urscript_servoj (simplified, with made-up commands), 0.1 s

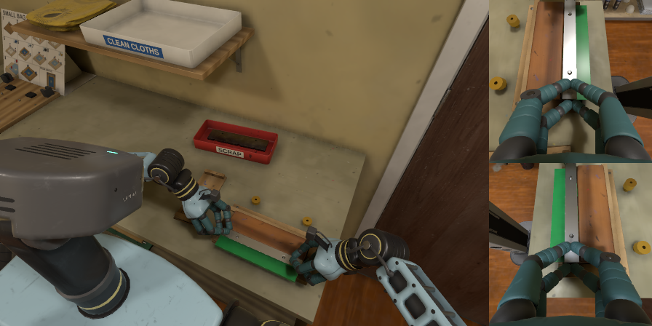R joints 44 99 -52 133 -57 59 -154, 333 -222 857, 3 61 -79, 100 -5 0, 0, tips 19 -6 130, 19 7 130, -19 7 129, -19 -6 129. L joints 64 46 -70 129 -94 65 -105, 343 -9 857, -3 -61 -79, -100 5 -1, 0, tips 18 6 130, 19 -7 130, -19 -4 130, -19 9 130. Torso joints 572. Base. Camera -8 -245 1538, 63 29 -72, 40 -91 -2
right: servoj([0.7635, 1.7324, -0.9131, 2.3229, -0.9908, 1.0226, -2.6830])
right: rq_move(255)
right: set_thumb([0.019, -0.006, 0.130])
right: set_index([0.019, 0.007, 0.130])
right: set_middle([-0.019, 0.007, 0.129])
right: set_ring([-0.019, -0.006, 0.129])
left: servoj([1.1238, 0.8012, -1.2275, 2.2583, -1.6482, 1.1355, -1.8351])
left: rq_move(255)
left: set_thumb([0.018, 0.006, 0.130])
left: set_index([0.019, -0.007, 0.130])
left: set_middle([-0.019, -0.004, 0.130])
left: set_ring([-0.019, 0.009, 0.130])
set_torso([0.572])
set_base([0.000, 0.000, 0.0000])

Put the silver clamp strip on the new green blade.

right: servoj([0.7577, 1.7258, -0.9194, 2.3256, -0.9947, 1.0093, -2.6829])
right: rq_move(254)
right: set_thumb([0.019, -0.004, 0.129])
right: set_index([0.019, 0.004, 0.129])
right: set_middle([-0.019, 0.005, 0.129])
right: set_ring([-0.019, -0.005, 0.129])
left: servoj([1.1158, 0.7970, -1.2332, 2.2576, -1.6587, 1.1230, -1.8355])
left: set_thumb([0.018, 0.004, 0.130])
left: set_index([0.019, -0.004, 0.129])
left: set_middle([-0.019, -0.002, 0.129])
left: set_ring([-0.019, 0.007, 0.129])
